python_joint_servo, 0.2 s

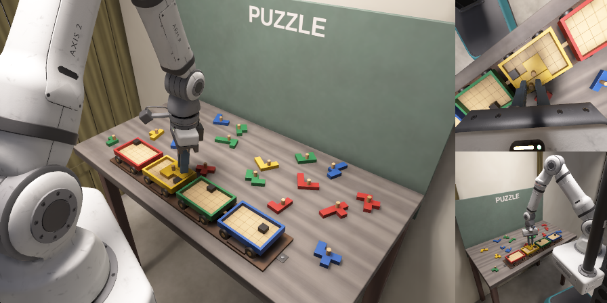R joints -34 34 125 13 26 -142, 380 246 58, -12 3 -99, 26 97 0, 16. Torso joints 434. Base. Camera 115 -399 589, 43 69 -58, 84 -55 -3
arm.servo_j([-0.601, 0.594, 2.186, 0.222, 0.457, -2.481])
arm.gripper.move(0.016)
torso.move(0.434)
base.move(0.000, 0.000, 0.000)

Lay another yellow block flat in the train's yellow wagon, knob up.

arm.servo_j([-0.601, 0.583, 2.187, 0.218, 0.466, -2.477])
arm.gripper.move(0.023)
